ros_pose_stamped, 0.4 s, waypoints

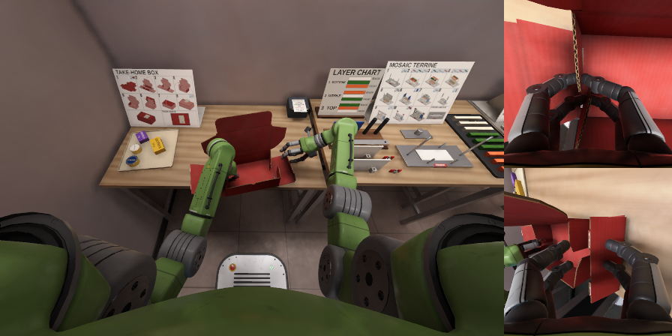R 573 -166 93, 7 69 -72, 17 -72 -67, 51, tips 19 -33 147, 18 33 147, -18 33 147, -18 -33 147. L 489 116 38, 18 5 -98, 24 -97 -1, 0, tips 19 -4 139, 18 -18 143, -18 -7 140, -18 7 140. Base. Head 0 57. Camera 101 0 726, 54 0 -84, 0 -100 0
right_pose: {position: {x: 0.5735, y: -0.1660, z: 0.0925}, orientation: {x: -0.926, y: -0.067, z: -0.063, w: 0.367}}
right_gripper: {position: 0.0505}
right_thumb: {thumb_x: 0.0189, thumb_y: -0.0333, thumb_z: 0.1466}
right_index: {index_x: 0.0184, index_y: 0.0332, index_z: 0.1465}
right_middle: {middle_x: -0.0184, middle_y: 0.0328, middle_z: 0.1468}
right_ring: {ring_x: -0.0184, ring_y: -0.0329, ring_z: 0.1466}
left_pose: {position: {x: 0.4893, y: 0.1156, z: 0.0384}, orientation: {x: -0.989, y: -0.118, z: -0.092, w: 0.014}}
left_gripper: {position: 0.0000}
left_thumb: {thumb_x: 0.0187, thumb_y: -0.0041, thumb_z: 0.1388}
left_index: {index_x: 0.0184, index_y: -0.0178, index_z: 0.1433}
left_middle: {middle_x: -0.0184, middle_y: -0.0071, middle_z: 0.1405}
left_ring: {ring_x: -0.0184, ring_y: 0.0068, ring_z: 0.1401}
base: {forward: 0.0000, left: 0.0000, turn_left: 0.000}
head: {pan: 0.001, tilt: 1.002}

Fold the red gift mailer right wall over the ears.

right_pose: {position: {x: 0.5623, y: -0.1708, z: 0.0860}, orientation: {x: -0.925, y: -0.080, z: -0.022, w: 0.371}}
right_gripper: {position: 0.1006}
right_thumb: {thumb_x: 0.0184, thumb_y: -0.0595, thumb_z: 0.1468}
right_index: {index_x: 0.0184, index_y: 0.0596, index_z: 0.1468}
right_middle: {middle_x: -0.0184, middle_y: 0.0594, middle_z: 0.1470}
right_ring: {ring_x: -0.0184, ring_y: -0.0594, ring_z: 0.1468}
left_pose: {position: {x: 0.4896, y: 0.1088, z: 0.0296}, orientation: {x: -0.989, y: -0.117, z: -0.088, w: 0.011}}
left_thumb: {thumb_x: 0.0185, thumb_y: -0.0116, thumb_z: 0.1340}
left_index: {index_x: 0.0184, index_y: -0.0036, index_z: 0.1390}
left_middle: {middle_x: -0.0184, middle_y: 0.0058, middle_z: 0.1340}
left_ring: {ring_x: -0.0184, ring_y: -0.0054, ring_z: 0.1341}
base: {forward: -0.0001, left: 0.0001, turn_left: 0.000}
